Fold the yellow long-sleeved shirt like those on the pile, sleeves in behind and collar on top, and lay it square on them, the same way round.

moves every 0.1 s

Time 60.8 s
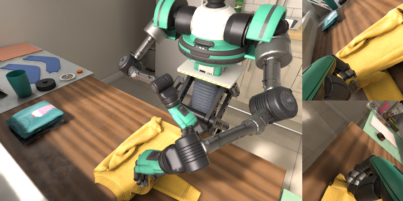C535 R531631381503600497578496437000t516544622i523557626m505553624r488549622l472551610e473602468 L499625332500600500583500444000t516455622i521440626m503444624r488448622l472446609e586583362

R494496505497500496500 L490498510500493500500
R495498505497500496500 L491499509500494501500
R495499505498500497500 L491499508500495501500e502501500
R495499504498500497500 L492500507500496500500
R495499504498500497500 L493500506500496500500
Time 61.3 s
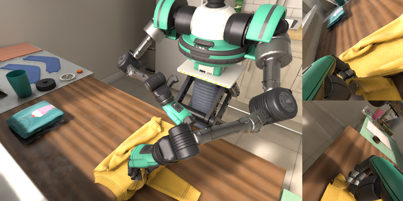C535 R528630383509599492577488437000t516544622i523557626m505553624r488549622l472551610e471603474 L495625336500600500588500453000t516455622i521440626m503444624r488448622l472446609e586584362

R495501505498500497500 L493502506500496500500
R495501504497500497500 L493504506500496500500i499519492
R495501504498500497500 L493505506500496500500
R496502504498500497500 L494506505500497500500
R496503504498500498500 L495507504500497501500
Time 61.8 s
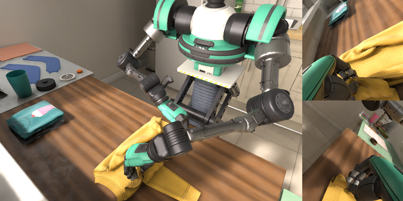C535 R526631386515598488576481438000t516544622i523557626m505553624r488549622l472551610e469603480 L491628339500600500591500459000t517455622i523441626m503444624r488448622l472446609e585586364

R496503504498500498500 L496507504
R497502502 L498503503500499500500
L499501501
hold
hold
hold
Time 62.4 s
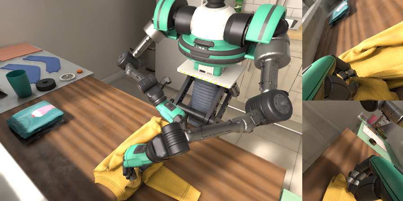C535 R525632386516598487576479438000t516544622i523557626m505553624r488549622l472551610e469604483 L490629340500600500592500461000t517455622i523441626m503444624r488448622l472446609e585587364

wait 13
R501499500 L501499499
R503498498501500502500 L506496496500503500500
R505497496503500503500 L510493492500507500500
R506498495503500504500 L512493490500509500500
R507498495503500504500 L511494491500508500500
